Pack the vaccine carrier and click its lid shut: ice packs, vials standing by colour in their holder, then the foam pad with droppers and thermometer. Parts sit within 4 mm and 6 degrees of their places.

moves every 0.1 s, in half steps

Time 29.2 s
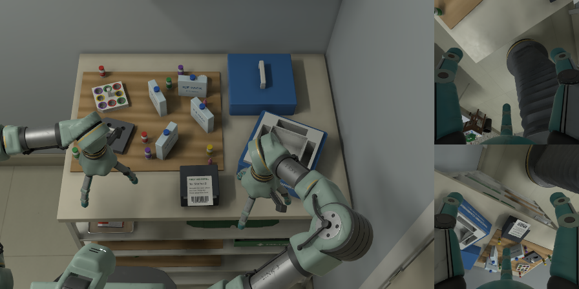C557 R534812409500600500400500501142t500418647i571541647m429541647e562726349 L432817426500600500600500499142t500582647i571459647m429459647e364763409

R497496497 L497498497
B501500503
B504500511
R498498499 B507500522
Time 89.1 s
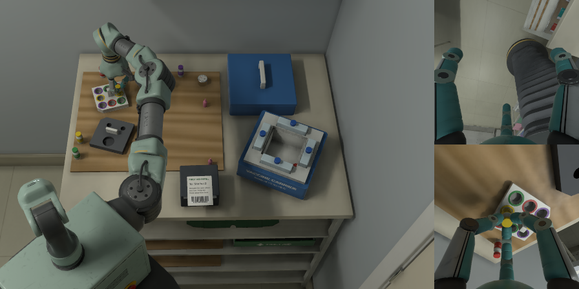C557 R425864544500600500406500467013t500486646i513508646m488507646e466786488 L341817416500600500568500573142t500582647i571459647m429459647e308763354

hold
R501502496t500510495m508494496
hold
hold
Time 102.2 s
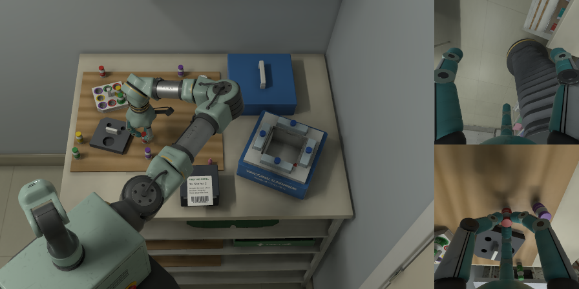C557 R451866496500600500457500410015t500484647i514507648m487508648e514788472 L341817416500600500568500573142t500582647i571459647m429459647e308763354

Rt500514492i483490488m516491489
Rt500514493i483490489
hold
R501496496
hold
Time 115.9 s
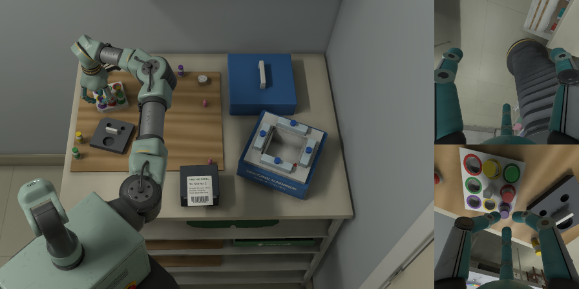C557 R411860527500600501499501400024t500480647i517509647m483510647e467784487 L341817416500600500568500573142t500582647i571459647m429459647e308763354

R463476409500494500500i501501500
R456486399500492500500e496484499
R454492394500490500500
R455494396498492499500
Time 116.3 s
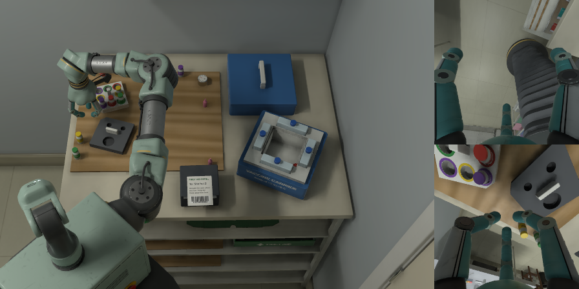C557 R403858510500600501504501400024t500480647i518510647m483510647e468781487 L341817416500600500568500573142t500582647i571459647m429459647e308763354

R461498404498492499500
R466500419
R474506439
R482508458499498502500
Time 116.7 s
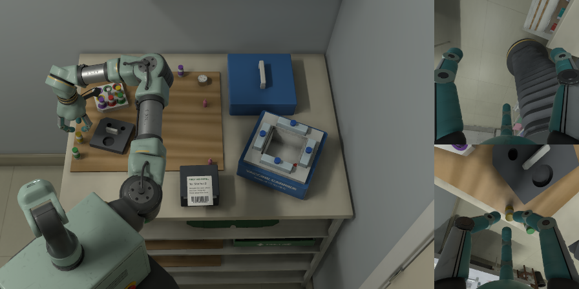C557 R398859497500600501507501400024t500480647i518510647m483510647e465780487 L341817416500600500568500573142t500582647i571459647m429459647e308763354

R491506476
R498502489
hold
hold
R501500498498500499500t500498500i502501500m498501500
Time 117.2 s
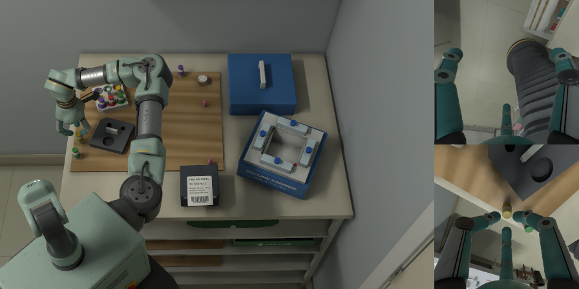C557 R397860496500600501507501400024t500480647i518510647m483510647e465781487 L341817416500600500568500573142t500582647i571459647m429459647e308763354

R501504496
R501510496t500498500
R501512496
R501518498
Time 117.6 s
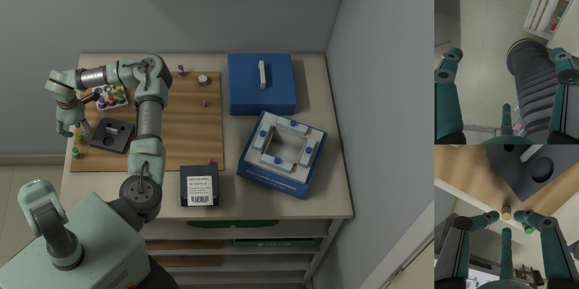C557 R397862495500600499507499400028t500478647i519511647m481511647e464782487 L341817416500600500568500573142t500582647i571459647m429459647e308763354

R501520498
R501522496
R501516496
R501508498
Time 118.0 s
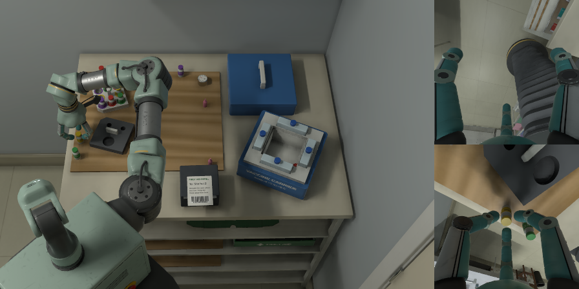C557 R397866495500600500507500400029t500478647i520511647m481511647e464784488 L341817416500600500568500573142t500582647i571459647m429459647e308763354

R499502497
hold
hold
hold
Rt500504500i496498500m504498500
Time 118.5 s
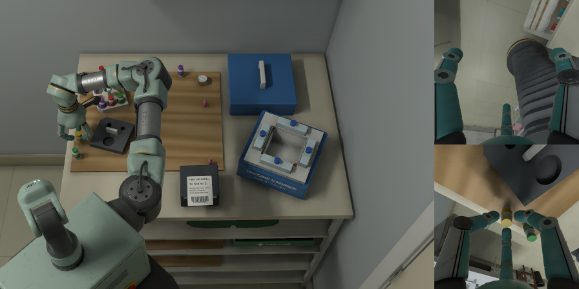C557 R397866496500600500507500400029t500478647i520511647m481511647e464785488 L341817416500600500568500573142t500582647i571459647m429459647e308763354

Rt500505500i495497500m505497500
Rt500505500
Rt500505500i495497500m505497500
Rt500505500i495497500m505497500
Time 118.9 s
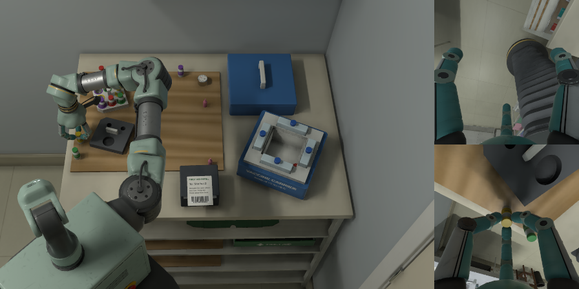C557 R397866496500600500507500400018t500483647i515508647m486508647e464785488 L341817416500600500568500573142t500582647i571459647m429459647e308763354

Rt500505500i495497500m505497500
Rt500503499i496498498m504498498
Rt500507496i489494494m510494494
Rt500512493i484491489m516491489
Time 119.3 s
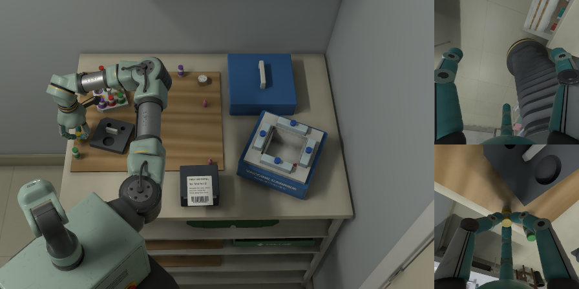C557 R397866496500600500507500400014t500485647i513508647m487507647e464785488 L341817416500600500568500573142t500582647i571459647m429459647e308763354

Rt500513493i483490489m517490489
Rm516491490
R501496496
hold
hold
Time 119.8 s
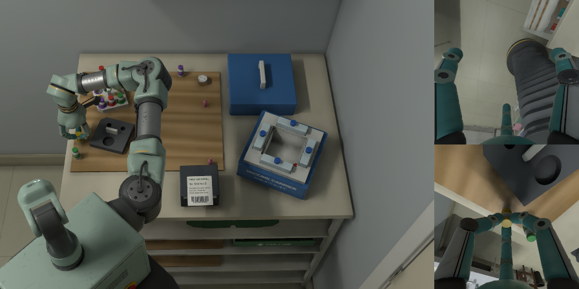C557 R397866495500600500507500400013t500486646i513507647m488507646e464785488 L341817416500600500568500573142t500582647i571459647m429459647e308763354

hold
R501480503
R505464510
R511448535500498500500
R520442560500496500500
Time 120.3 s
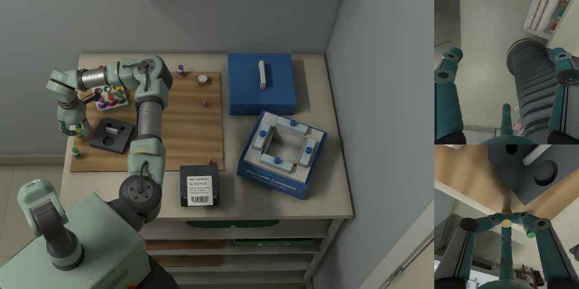C557 R398862498500600500508500400013t500486646i513507647m488507646e465783487 L341817416500600500568500573142t500582647i571459647m429459647e308763354

R526444585
R530448599500494500500
R532454606503494499500
R533458608503492499500
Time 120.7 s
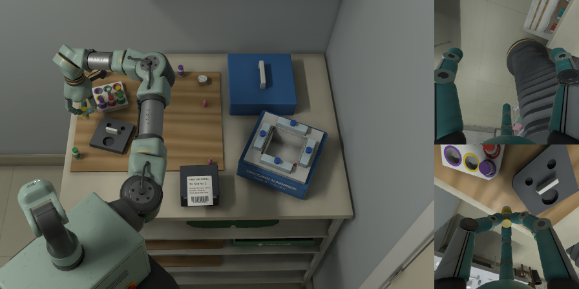C557 R403853514500600499511499401013t500486646i513507647m488507646e466779487 L341817416500600500568500573142t500582647i571459647m429459647e308763354

R533470608503494499500
R532486606502494501500
R527514587502494501500
R521538564
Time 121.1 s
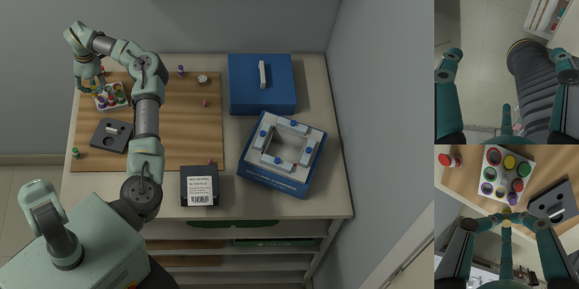C557 R408851533500600500515500401013t500486646i513507647m488507646e461779487 L341817416500600500568500573142t500582647i571459647m429459647e308763354

R511546535
R506540515
R502522501
R501508496
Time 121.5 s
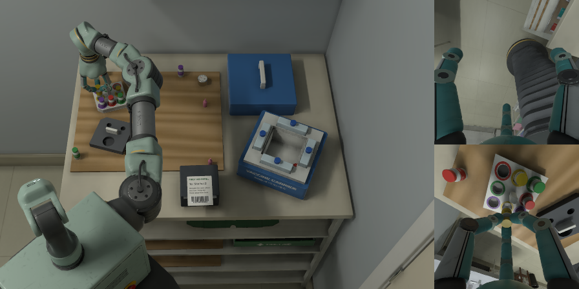C557 R409859538500600500516500401013t500486646i513507647m488507646e458784487 L341817416500600500568500573142t500582647i571459647m429459647e308763354

hold
hold
hold
R501502496500498500500
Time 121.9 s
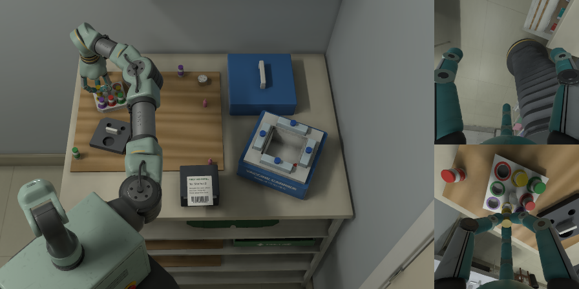C557 R410859538500600500516500401013t500486646i513507647m488507646e458785487 L341817416500600500568500573142t500582647i571459647m429459647e308763354

R502506494
R502510494
R500512494
R499516496
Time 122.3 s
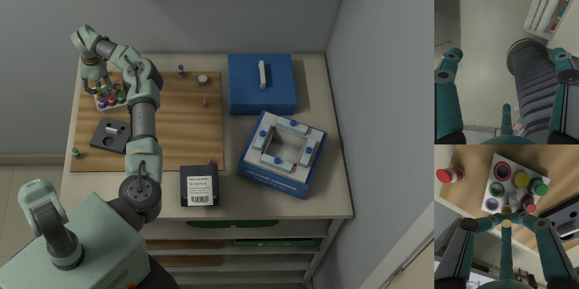C557 R410861538500600500517500401013t500486646i513507647m488507646e458786488 L341817416500600500568500573142t500582647i571459647m429459647e308763354

R499520496
R501520496
R501518496
hold
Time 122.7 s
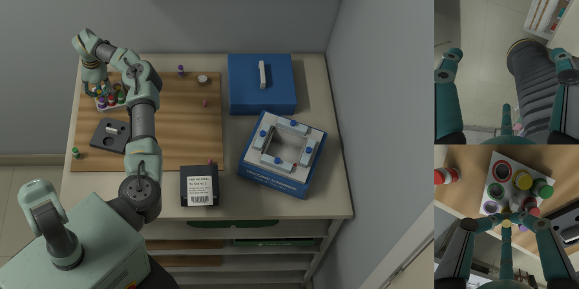C557 R410865538500600500517500401013t500486646i513507647m488507646e457788488 L341817416500600500568500573142t500582647i571459647m429459647e308763354

hold
hold
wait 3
R502496494
hold
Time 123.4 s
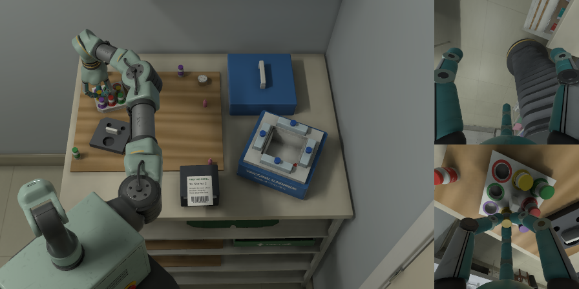C557 R410866538500600500517500401013t500486646i513507646m488507646e457788488 L341817416500600500568500573142t500582647i571459647m429459647e308763354

hold
hold
Rt500509495i487494493m512494493
R501494496t500503499i496498498m504498498
R501492496t500499500i501500500m499500500
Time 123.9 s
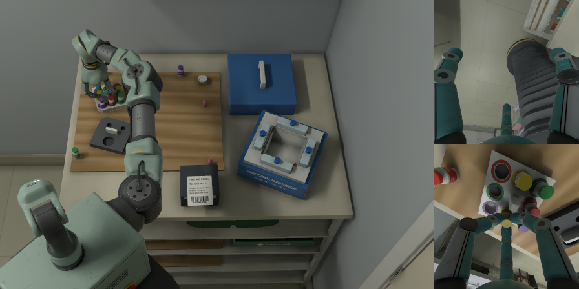C557 R410866538500600500517500401014t500485647i513508647m487507647e457788488 L341817416500600500568500573142t500582647i571459647m429459647e308763354

R501488496t500498500i502501500m498501500
R499480496t500497500i503501500m498501500
R499468496t500496500i503502500m497502500
R499456496
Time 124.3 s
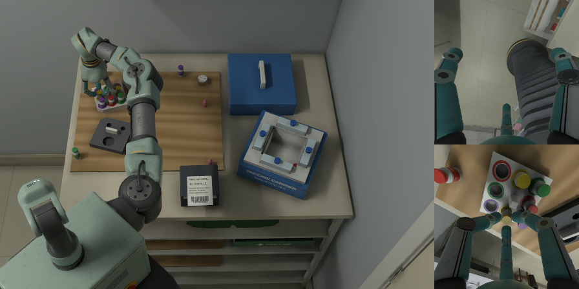C557 R410862538500600500517500401021t500481647i516509647m484509647e458787488 L341817416500600500568500573142t500582647i571459647m429459647e308763354

R501448496m497502500
R502454494
R501462496
hold
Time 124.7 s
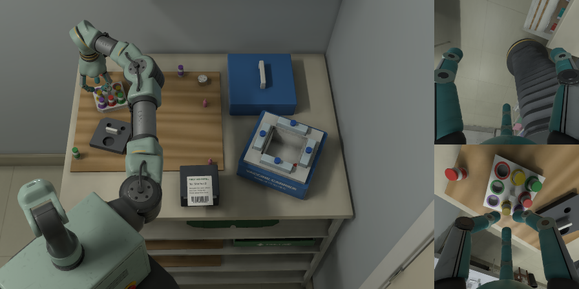C557 R410855538500600500517500401025t500480647i517510647m482510647e459783487 L341817416500600500568500573142t500582647i571459647m429459647e308763354

R501488496
hold
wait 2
B503499505
B510495518
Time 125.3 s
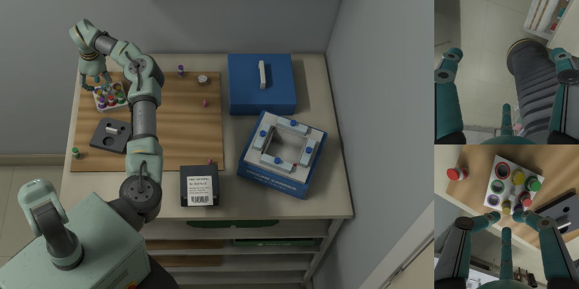C557 R409855538500600500517500401025t500480647i517510647m482510647e458782488 L341817416500600500568500573142t500582647i571459647m429459647e308763354

B519492534
B523490541
B519492534
hold
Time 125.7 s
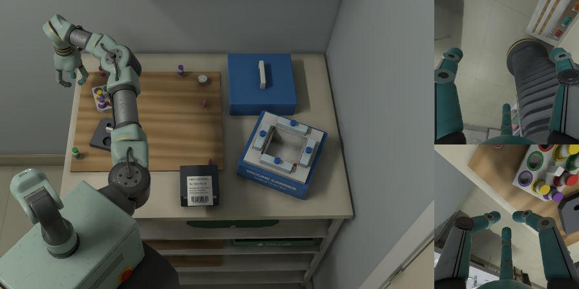C557 R387856543500600500526500404025t500480647i517510647m482510647e440783497 L330818415500600499560500580142t500582647i571459647m429459647e305764349

R508488490
hold
hold
hold
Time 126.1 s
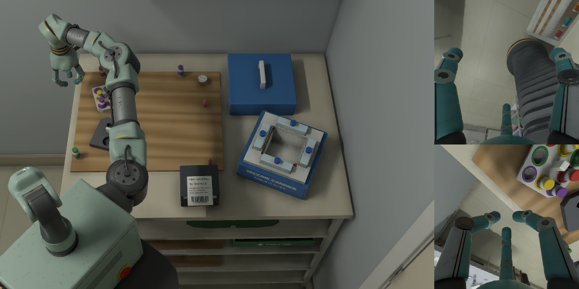C557 R387854542499600501527501404025t500480647i517510647m482510647e441782498 L332816413500600500560500580142t500582647i571459647m429459647e304763348

hold
hold
hold
hold
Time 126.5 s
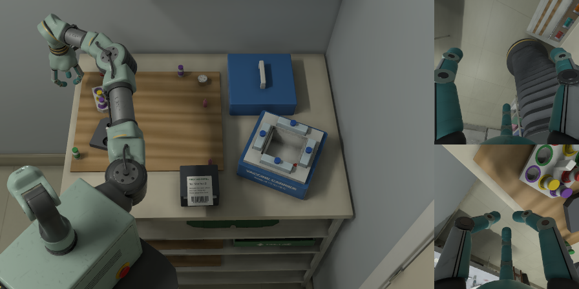C557 R386855543500600500527500404025t500480647i517510647m482510647e440782498 L330818415500600499560500580142t500582647i571459647m429459647e305763349

hold
hold
hold
R501494477
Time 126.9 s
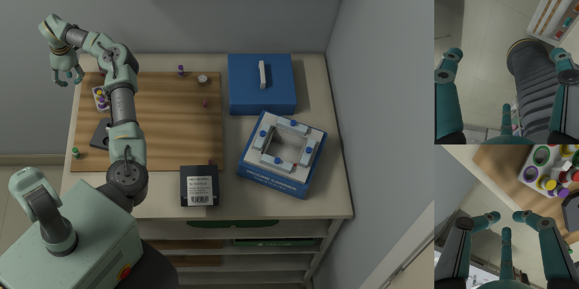C557 R386855543500600500527500404025t500480647i517510647m482510647e440782498 L331817414500600500560500580142t500582647i571459647m429459647e305763349

R507490456
R514492420500498500500
R519496394
R521502374500496500500
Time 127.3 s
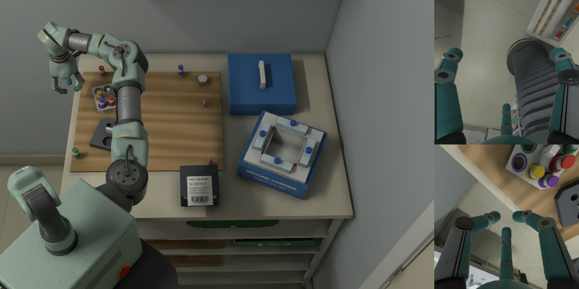C557 R388854532500600500528500404025t500480647i517510647m482510647e449780498 L331817414500600500560500580142t500582647i571459647m429459647e305763349

R520504367500496500500
R520508365498494499500
R521508363498494499500
R521508363
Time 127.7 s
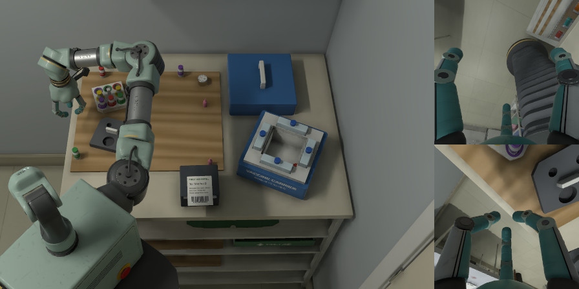C557 R391856509500600501530501405025t500480647i517510647m482510647e460780498 L331817414500600500560500580142t500582647i571459647m429459647e305763349

R520506365498496499500
R521508376498496499500
R518510390
R514514416
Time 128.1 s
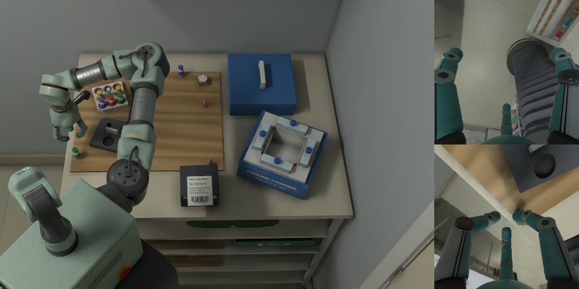C557 R395858488500600501533501405025t500480647i517510647m482510647e463782498 L331817414500600500560500580142t500582647i571459647m429459647e305763349

R509514442
R504510470500498500500
hold
hold
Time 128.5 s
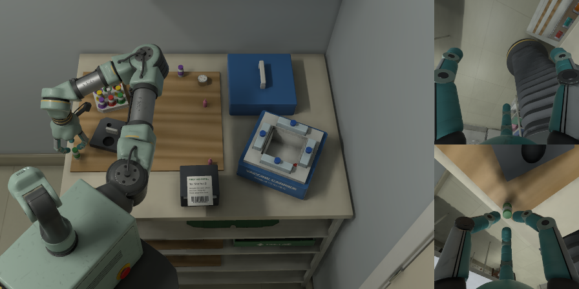C557 R396860480500600500533500406025t500480647i517510647m482510647e462783498 L331817414500600500560500580142t500582647i571459647m429459647e305763349

hold
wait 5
R501500498t500498500i502501500m499501500
R503504499
R503510499500502500500
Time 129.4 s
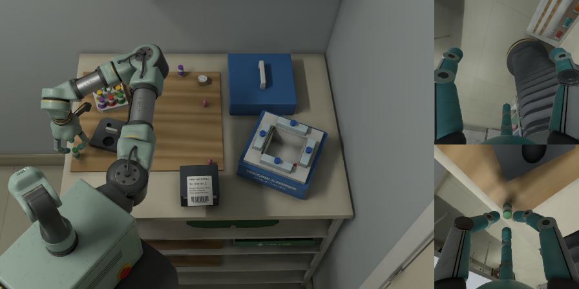C557 R396860480500600500533500406027t500478647i519510647m481511647e462783498 L331817414500600500560500580142t500582647i571459647m429459647e305763349

R501514498
R501518498m499500500
R501520496e491506501
R501520496e493502502
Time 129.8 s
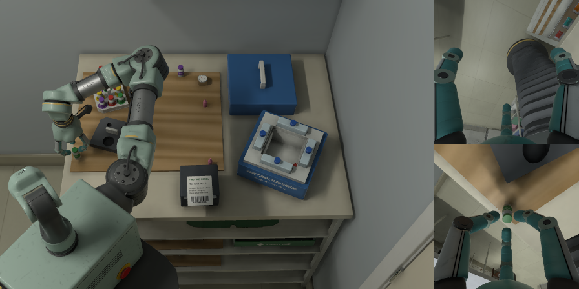C557 R396864481500600500533500405028t500478647i519511647m481511647e461785498 L331817414500600500560500580142t500582647i571459647m429459647e305763349

R499516497
R499508497
L501498496
hold
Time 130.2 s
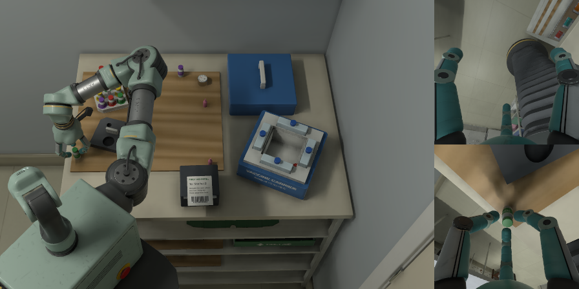C557 R396866481500600500533500405029t500478647i519511647m480511647e460785498 L331817414500600500560500580142t500582647i571459647m429459647e305763349

hold
Rt500505500i495497500m505497500
hold
Rt500505500i495497500m505497500
Rt500505500i494497500m505497500
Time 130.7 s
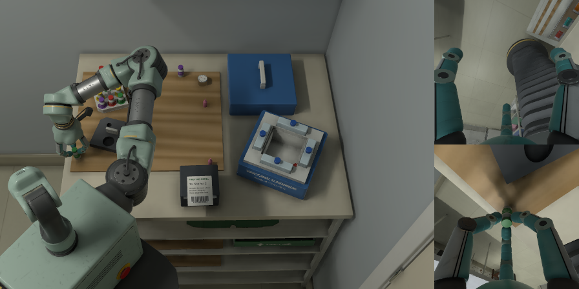C557 R396866481500600500533500405018t500483647i515508647m485508647e460785498 L331817414500600500560500580142t500582647i571459647m429459647e305763349

Rt500505500i494497500m505497500
Ri498499499m501500499
Rt500505497i492496495m507496495
Rt500509495i486492491m514492492
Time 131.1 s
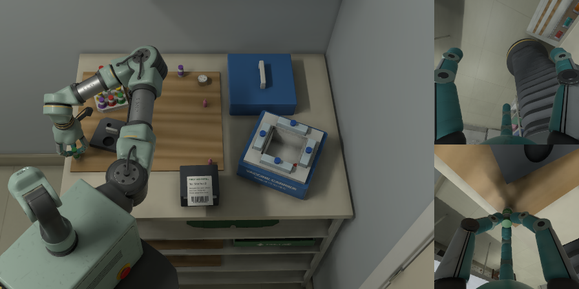C557 R396866481500600500533500405014t500485647i513508647m486508646e460785498 L331817414500600500560500580142t500582647i571459647m429459647e305763349

Rt500513492i482489488m518490489
Rt500512493i483490489m517491490
Rt500512494i483490490
hold
